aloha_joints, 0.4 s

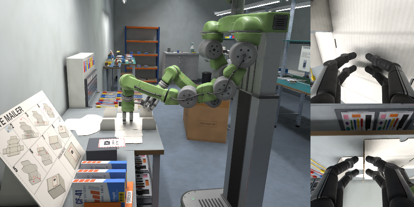R joints -3 -34 41 121 139 115 56, 447 -194 65, 57 -3 -82, 4 100 0, 16, tips 18 -16 147, 18 16 147, -18 16 147, -18 -16 147. L joints -22 22 37 46 160 121 72, 570 -93 19, -1 -38 -92, 5 92 -38, 20, tips 18 14 143, 18 -22 147, -18 -22 147, -18 15 144. Torso joints 624. Base. Camera 639 1260 478, -16 -95 -26, -99 16 3
[-0.378, 0.389, 0.653, 0.811, 2.789, 2.109, 1.252, 0.16, 0.018, 0.014, 0.143, 0.018, -0.022, 0.147, -0.018, -0.022, 0.147, -0.018, 0.015, 0.144, -0.045, -0.595, 0.724, 2.117, 2.424, 2.009, 0.972, 0.13, 0.018, -0.016, 0.147, 0.018, 0.016, 0.147, -0.018, 0.016, 0.147, -0.018, -0.016, 0.147, 0.624, 0.000, 0.000, 0.000]

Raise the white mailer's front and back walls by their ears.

[-0.380, 0.382, 0.637, 0.813, 2.805, 2.084, 1.267, 0.22, 0.018, 0.022, 0.146, 0.018, -0.021, 0.146, -0.018, -0.022, 0.147, -0.018, 0.022, 0.147, -0.043, -0.592, 0.726, 2.114, 2.424, 2.012, 0.969, 0.04, 0.018, -0.010, 0.147, 0.018, 0.011, 0.147, -0.018, 0.011, 0.147, -0.018, -0.011, 0.147, 0.623, 0.000, 0.000, 0.000]
